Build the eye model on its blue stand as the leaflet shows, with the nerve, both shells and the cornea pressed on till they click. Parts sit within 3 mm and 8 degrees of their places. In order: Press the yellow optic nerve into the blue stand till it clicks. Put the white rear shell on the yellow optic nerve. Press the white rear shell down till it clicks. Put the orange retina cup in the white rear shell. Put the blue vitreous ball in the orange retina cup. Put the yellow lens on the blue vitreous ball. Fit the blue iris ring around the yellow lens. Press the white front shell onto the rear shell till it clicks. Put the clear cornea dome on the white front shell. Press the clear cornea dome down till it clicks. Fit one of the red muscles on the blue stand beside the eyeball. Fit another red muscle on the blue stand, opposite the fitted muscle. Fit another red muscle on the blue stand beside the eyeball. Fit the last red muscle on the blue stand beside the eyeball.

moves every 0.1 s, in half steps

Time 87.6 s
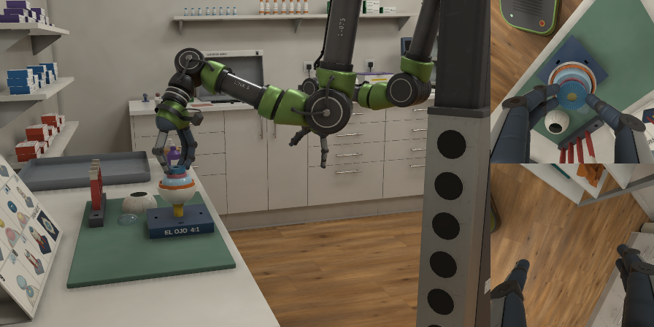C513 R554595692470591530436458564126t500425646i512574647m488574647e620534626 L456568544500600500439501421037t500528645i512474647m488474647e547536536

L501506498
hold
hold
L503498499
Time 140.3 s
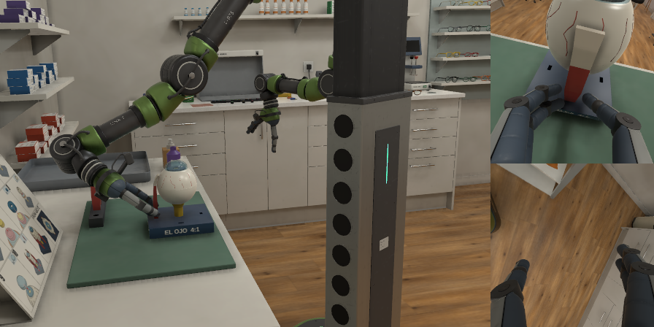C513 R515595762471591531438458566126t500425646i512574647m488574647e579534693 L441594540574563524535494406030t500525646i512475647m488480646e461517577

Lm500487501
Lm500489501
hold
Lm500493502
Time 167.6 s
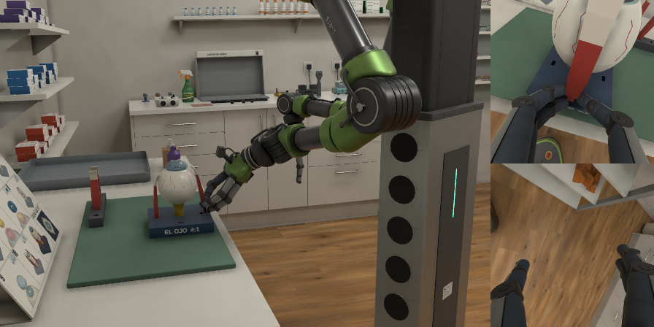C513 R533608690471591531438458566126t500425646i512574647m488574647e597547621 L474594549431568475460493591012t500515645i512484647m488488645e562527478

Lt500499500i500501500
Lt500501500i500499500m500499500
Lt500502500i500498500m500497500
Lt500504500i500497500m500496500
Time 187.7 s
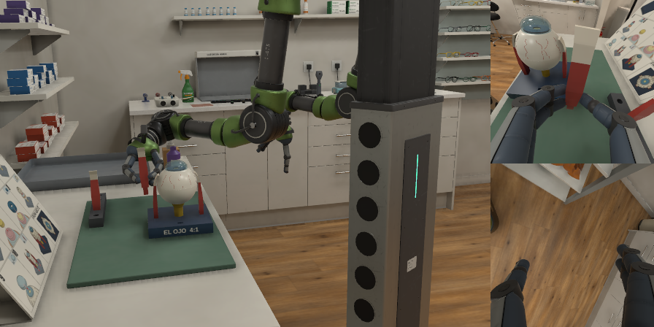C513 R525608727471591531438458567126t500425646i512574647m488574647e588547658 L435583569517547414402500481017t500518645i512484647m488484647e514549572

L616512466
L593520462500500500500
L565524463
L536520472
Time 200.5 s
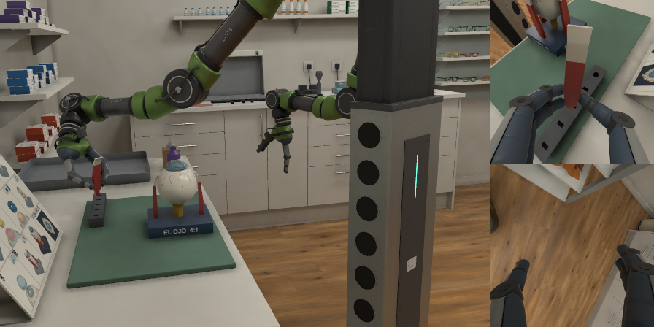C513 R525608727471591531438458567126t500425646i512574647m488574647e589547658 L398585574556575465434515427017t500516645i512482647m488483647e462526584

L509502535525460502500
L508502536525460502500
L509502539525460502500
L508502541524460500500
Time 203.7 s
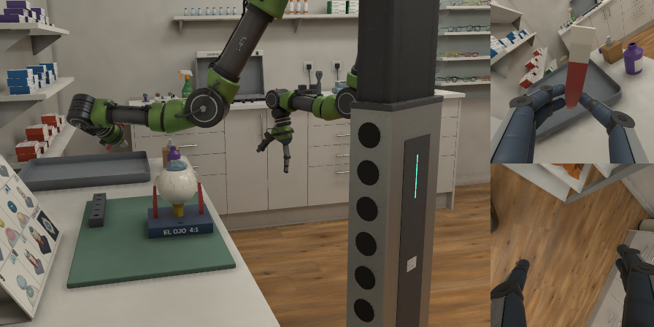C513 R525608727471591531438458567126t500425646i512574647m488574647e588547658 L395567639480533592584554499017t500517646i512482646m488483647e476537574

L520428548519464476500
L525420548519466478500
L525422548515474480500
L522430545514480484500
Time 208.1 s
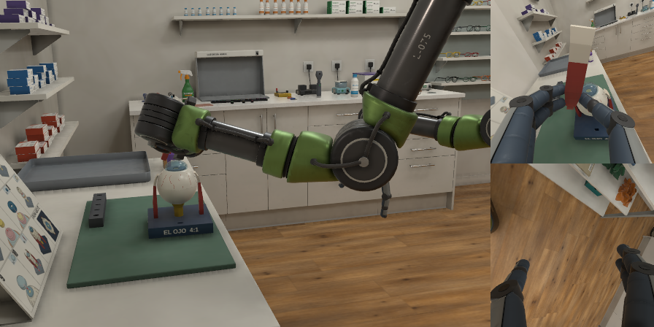C513 R583608597471591530437458566126t500425646i512574647m488574647e647547529 L458551519463526589589539525017t500517646i512483646m488483647e547542446

hold
hold
L506526507498500495500
L511554509496500489500
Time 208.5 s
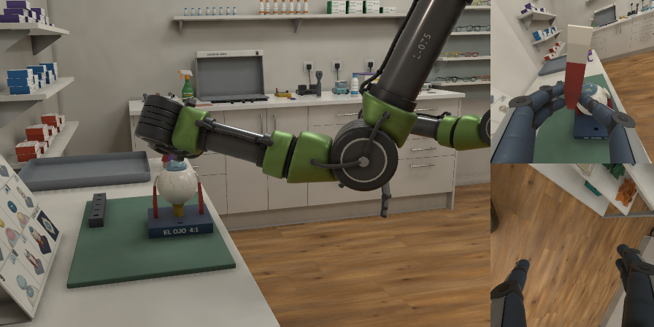C513 R582608597471591530437458566126t500425646i512574647m488574647e647547529 L458553520464527589589537525017t500516645i512482646m488483647e546542446

L512580512494500478500
L512588512492500468500
L508590512489502460500
L505588513488502458500
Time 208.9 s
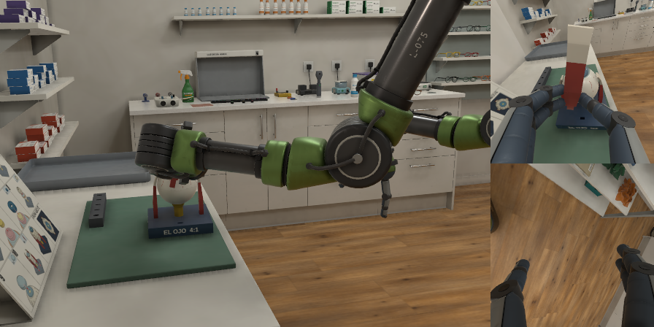C513 R583608597471591530437458566126t500425646i512574647m488574647e647547529 L460568522470537588595521523017t500516645i512482646m488483647e545541447

L503590519487502459500
L501592522488500462500
L502584525491500472500
L501568527493500482500
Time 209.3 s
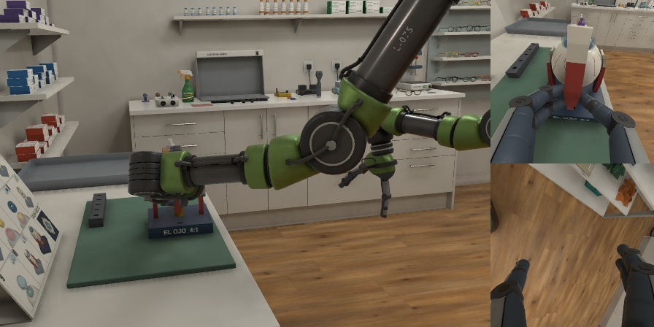C513 R582608597471591530437458566126t500425646i512574647m488574647e647547529 L460582525479547586597504522017t500516645i512482646m488483647e536536450

L501542518
L502520510
hold
hold
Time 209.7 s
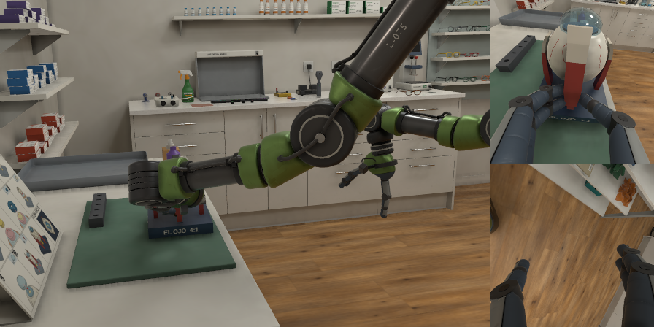C513 R583608597471591530437458566126t500425646i512574647m488574647e647547529 L460588528481549585598500522017t500516645i512482646m488483647e532534452

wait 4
L503496499
hold
hold
L503498499501500498500
hold
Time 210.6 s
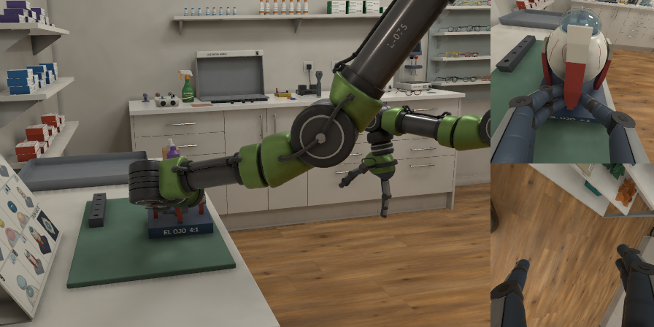C513 R583608597471591530437458566126t500425646i512574647m488574647e647547529 L460588528481549585598501522017t500516645i512482646m488483647e532534452

hold
L502496501t500498500i500502500m500503499
L503498503499500502500
L503500508
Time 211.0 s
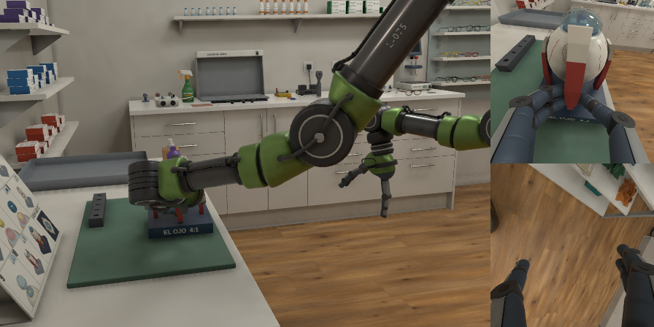C513 R583608597471591530437458566126t500425646i512574647m488574647e647547529 L460588528481549585598500522017t500517646i512482647m488483647e532534452

L502502510499498502500
L502502510
hold
L503502503
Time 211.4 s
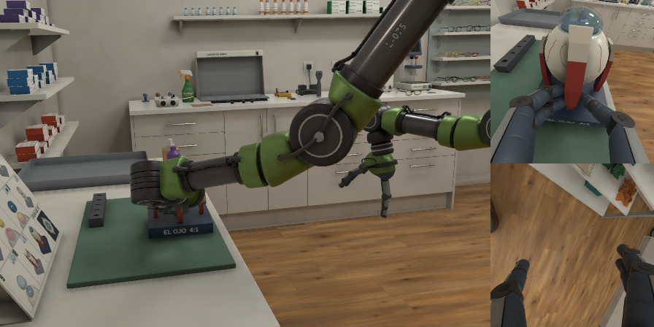C513 R583608597471591530437458566126t500425646i512574647m488574647e647547529 L460589529480549585597500523017t500517646i512482647m488483646e532534453

L502504501
L503506499
L503508499
L503508499
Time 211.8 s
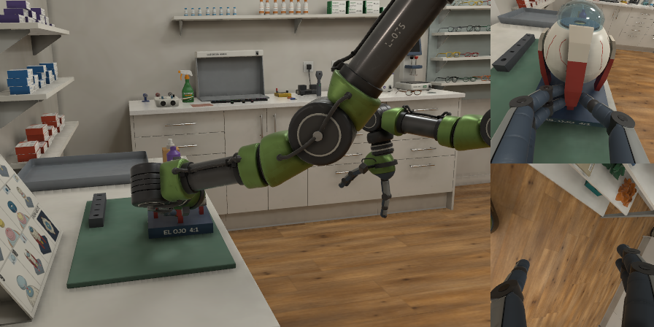C513 R583608597471591530437458566126t500425646i512574647m488574647e647547529 L460590530480549585597500523017t500517646i512482647m488483646e532533453

L503506499
hold
hold
hold
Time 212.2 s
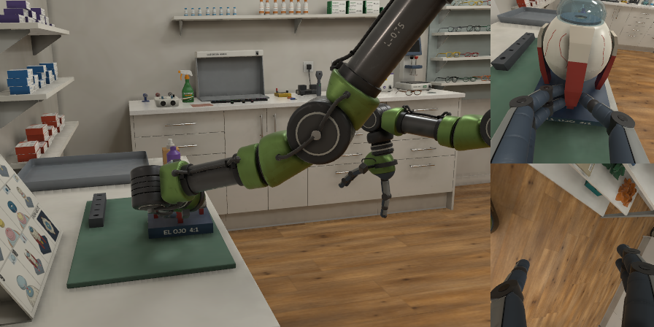C513 R583608597471591530437458566126t500425646i512574647m488574647e647547529 L460591530480549585597501523017t500517646i512482647m488483646e531533453

L503498499
L503502499
L503508499
L503510499499500502500
L503510499
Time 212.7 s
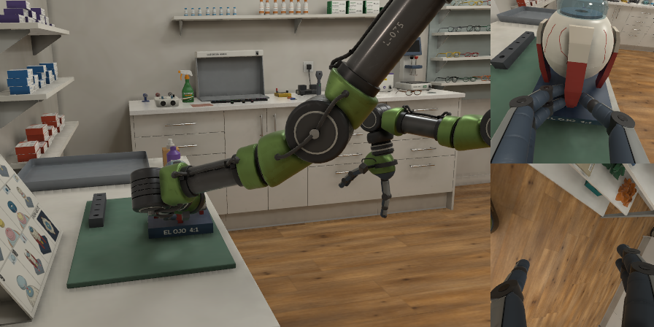C513 R583608597471591530437458566126t500425646i512574647m488574647e647547529 L460592530480549585597501523017t500517646i512482647m488483646e531532454

L503510499
L503508499
L503508499
L503508499
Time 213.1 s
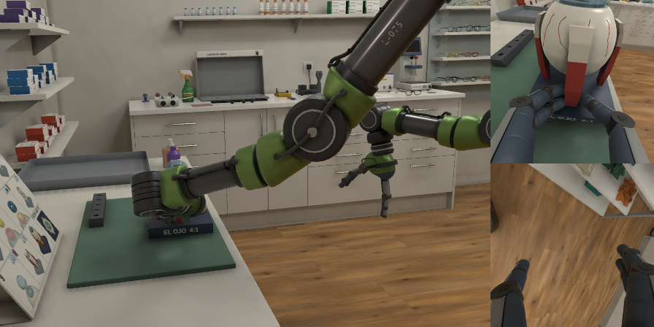C513 R583608597471591530437458566126t500425646i512574647m488574647e647547529 L460594530480549585597501523017t500517646i512482647m488483646e530532454

hold
hold
hold
Lm500502499
Lt500499500i500501500m500501500
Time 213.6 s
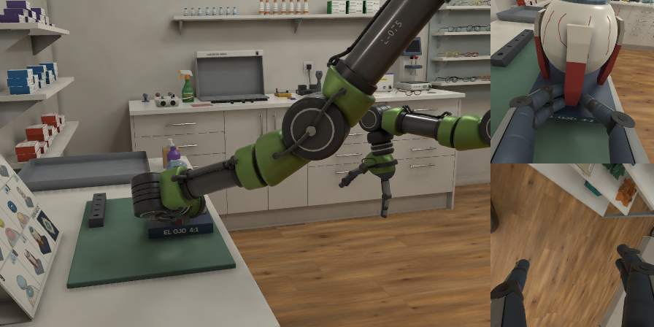C513 R583608597471591530437458566126t500425646i512574647m488574647e647547529 L460595530480549585597501523017t500517646i512482647m488483646e529531454

Lt500501500i500499500m500499500
Lt500502500i500498500m500498500
Lt500504500i500496500m500496500
Lt500505500i500495500m500495500
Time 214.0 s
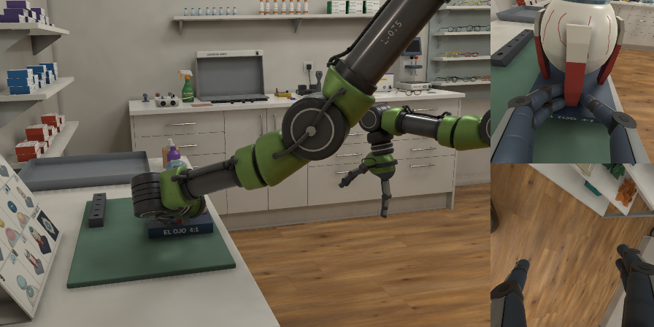C513 R583608597471591530437458566126t500425646i512574647m488574647e647547529 L460595530480549585597501523022t500520646i512480647m488482646e529531454

Lt500508500i500494500m500490501
Li500496500m500489501
Lt500503500m500490501
Lm500492501
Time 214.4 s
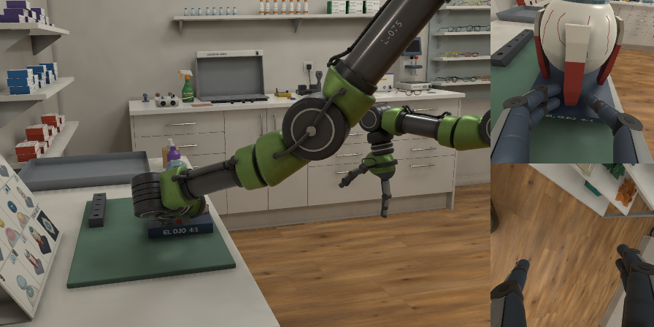C513 R583608597471591530437458566126t500425646i512574647m488574647e647547529 L460595530480549585597501523035t500526646i512475647m488474646e529531454

hold
hold
L509486475
L513470451
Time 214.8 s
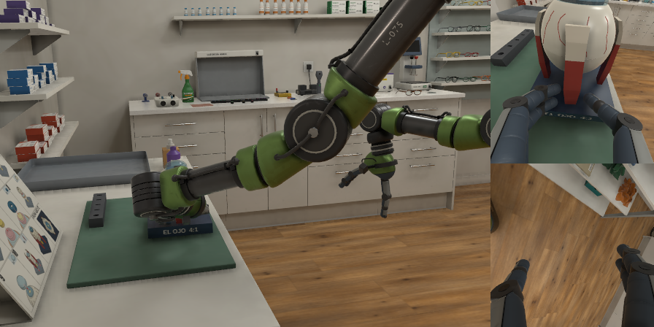C513 R582608597471591530437458566126t500425646i512574647m488574647e647547529 L460594528480549584597501523036t500526646i512475647m488470647e530532454

L519446427m500502500
R503498497 L523430418501498503500t500505500i500496500m500500499
L527428409502494505500t500513500i500487500m500492500
L528438407502492505500m500491500
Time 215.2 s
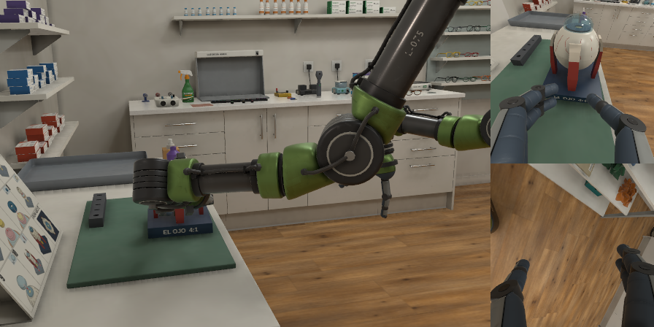C513 R583608597471591530437458566126t500425646i512574647m488574647e647547528 L464583514477549584597503525048t500533646i512468647m488467647e541540446

L525456413502494505500t500509499
L522474426501496503500
L513488451
hold
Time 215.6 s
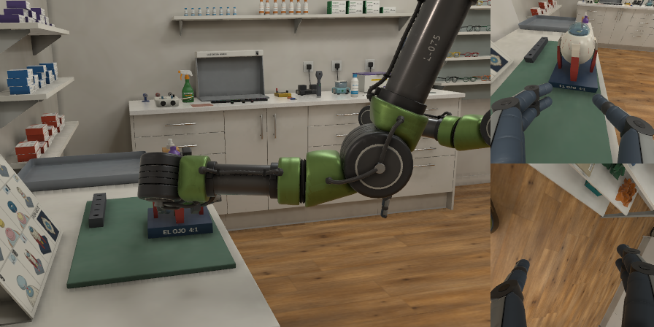C513 R583608597471591530437458566126t500425646i512574647m488574647e647547529 L467579502474548584596504527060t500539645i512462647m488462647e550543441

L503498493
hold
hold
hold
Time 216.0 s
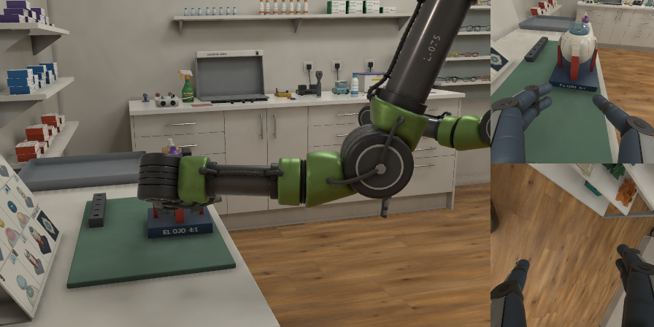C513 R583608597471591530437458566126t500425646i512574647m488574647e647547529 L467579502474548584596504527060t500539645i512462647m488462647e550543441

hold
hold
hold
hold
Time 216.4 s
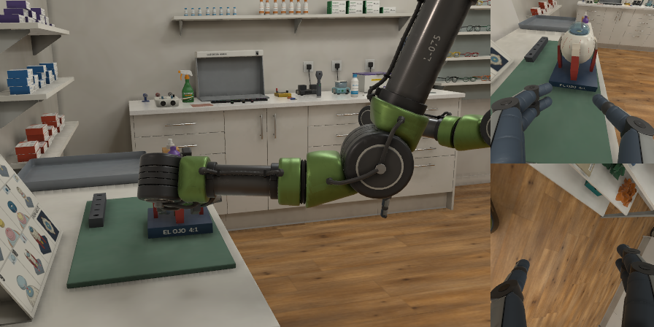C513 R583608597471591530437458566126t500425646i512574647m488574647e647547529 L467579502474548584596504527060t500539645i512462647m488462647e550543441

done
